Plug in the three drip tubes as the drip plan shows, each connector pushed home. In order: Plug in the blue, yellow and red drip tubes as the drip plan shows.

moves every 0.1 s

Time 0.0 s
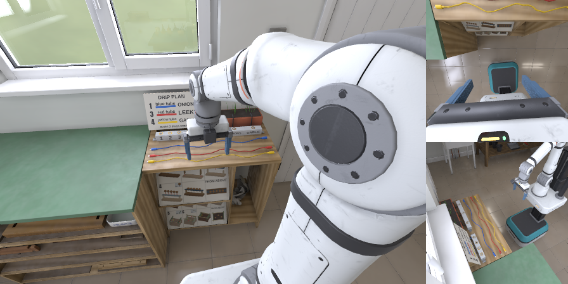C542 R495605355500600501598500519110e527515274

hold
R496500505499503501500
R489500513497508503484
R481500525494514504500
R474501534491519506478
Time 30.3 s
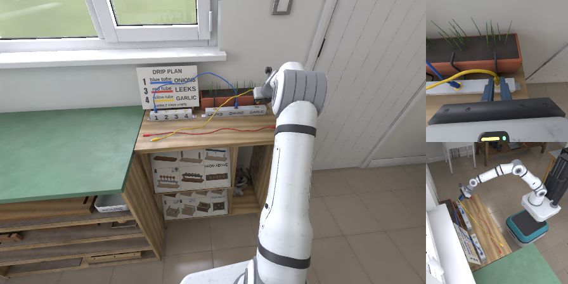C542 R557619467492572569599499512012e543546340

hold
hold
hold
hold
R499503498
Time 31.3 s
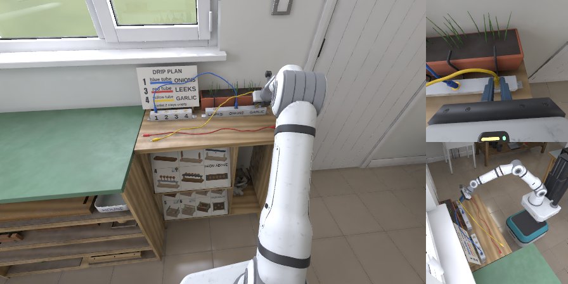C542 R557622466492571570599500511012e543547341

R500510499
R500513500
R500514500
R500514500
R500509500
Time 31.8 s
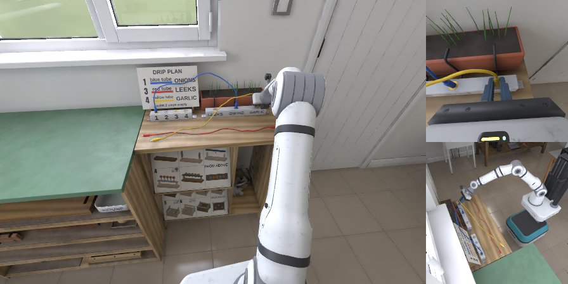C542 R557625467492570571599500511012e544548342

R500502499
R500499499
R500496499
hold
R500497499
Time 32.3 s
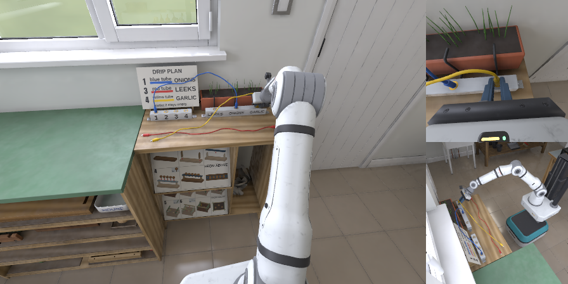C542 R557624466492572569599500511012e544548341

hold
hold
R500499499
hold
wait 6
R500499500500500500518
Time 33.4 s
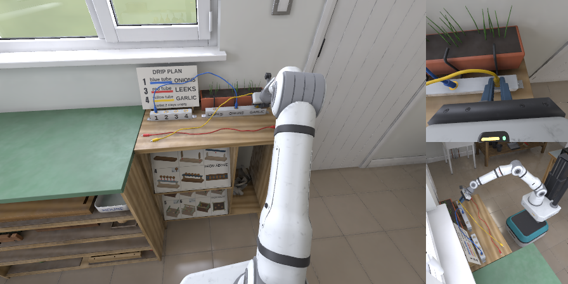C542 R557625466492571570599500511012e544548342

hold
hold
R500500499
hold
hold
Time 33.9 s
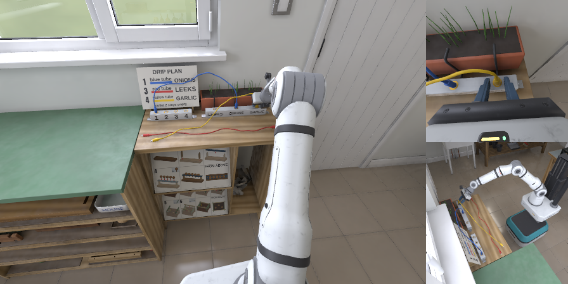C542 R557624466492571570599500511030e544548342

R500498498
R499491490
R496483481
R487477469498502502500
R476477462494504504500
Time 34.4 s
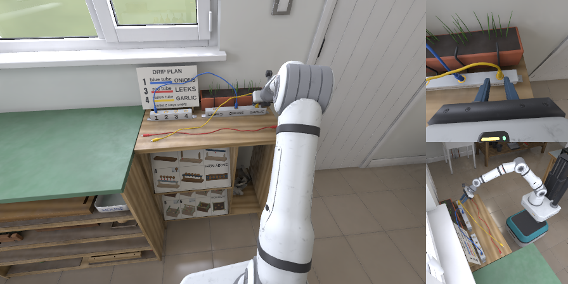C542 R554618458492572569600501510030e542540334

R466481461488508507500
R458488463483512510500
R454494467480514511500
R451496471479514512500
R449498474479514512500
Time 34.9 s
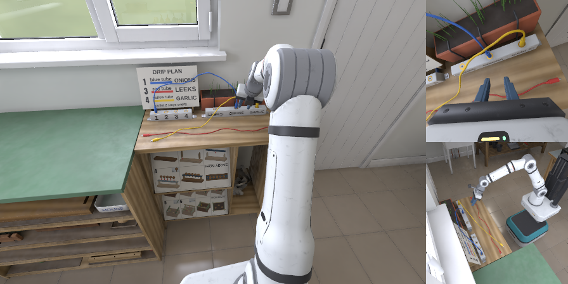C542 R532612440490587548597519486030e532532324

R447499476479514512500
R446500479479514512500
R445502481479514513500
R444502482479515513500
R444503482479515512500
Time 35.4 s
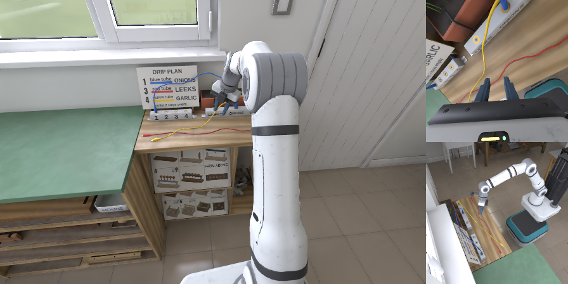C542 R503612428477596517583528452030e524535329

R444504483480514512500
R444504484480514513500
R443505485479514513500
R443506486479514513500
R443508486480514513500
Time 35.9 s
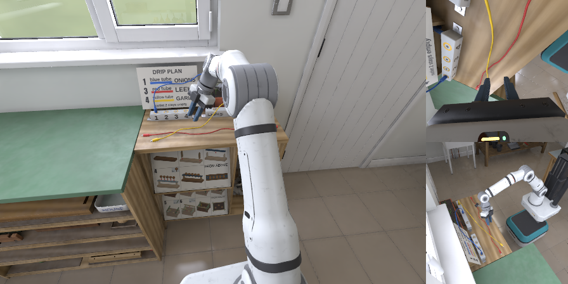C542 R473615420457590490561521423030e515543337

R445509486480515513500
R447511487481514512500
R452514489482512511500
R466514491486510509500
R479512495491507506500
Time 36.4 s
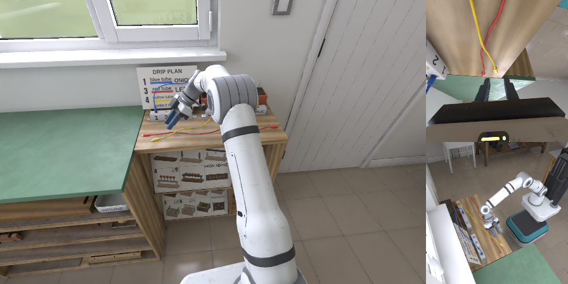C542 R449620414438575477540504408030e508550343

R491506498
R497503499499501501500
hold
hold
R493504498500499500500
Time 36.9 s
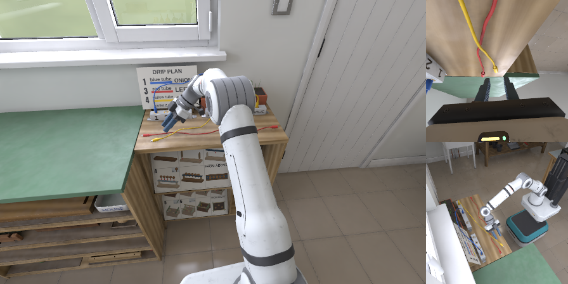C542 R446623413434571476536501407030e508551343

R486508496499498500500
R481514495499497500500
R481518494500497500500
R482520494500497501500
R485520495500497501500
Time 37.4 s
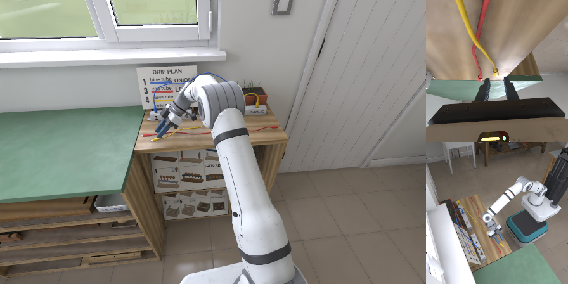C542 R438630411435571472540500408030e502556345

R491518498500497500500
R496512499
R499506499
hold
hold
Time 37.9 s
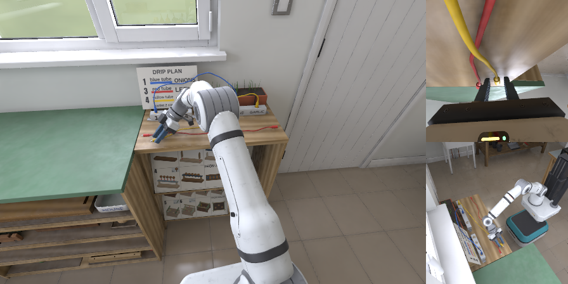C542 R434636410436571470543500410030e500559347

R500500500500500500470
hold
hold
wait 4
R500500499
hold
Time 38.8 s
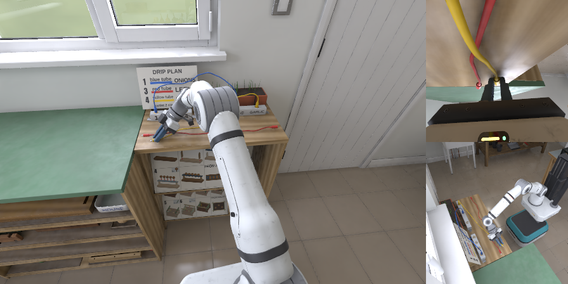C542 R434636410436570470542500409013e500559347

hold
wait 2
R501494502501499499500
R504488505504497498500
R507481509510493495500
R511477512515490491500
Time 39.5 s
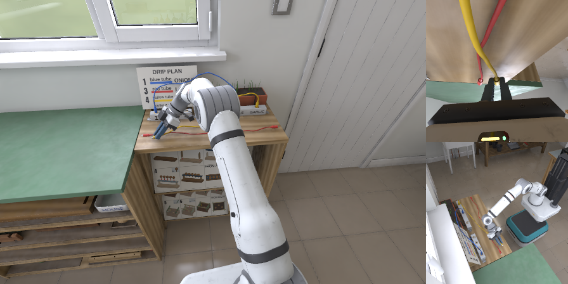C542 R436632412440575472547505412012e500558346

R513477515519487489500
R516479517520486489500
R518482519520486489500
R519484520521486489500
R518487522521486489500
